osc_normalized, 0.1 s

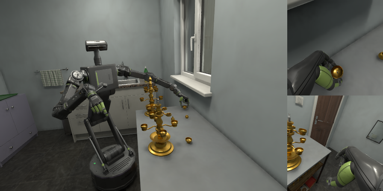R 553 -260 251, 43 16 -89, 86 -38 35, 41, tips 15 8 124, 15 85 125, 6 43 74, -10 40 66, -22 39 60. L 577 568 42, 21 -27 -94, -79 -62 0, 23, tips 15 -19 124, 14 -70 125, 7 -45 63, -10 -42 57, -22 -42 51. Base. Camera 1270 -606 572, -71 65 -28, 69 72 -8

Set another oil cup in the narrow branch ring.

[0.000, 0.000, 0.000, 0.000, 0.000, 0.000, 0.14, 0.000, 0.000, 0.000, 0.000, 0.000, 0.000, 0.000, 0.000, 0.000, 0.000, 0.000, 0.000, 0.000, 0.000, 0.000, -0.003, -0.018, 0.056, 0.000, 0.000, 0.000, 0.84, 0.000, 0.000, 0.000, 0.000, 0.000, 0.000, 0.000, 0.000, 0.000, 0.000, 0.000, 0.000, 0.000, 0.000, 0.000, 0.000, 0.000, 0.000]
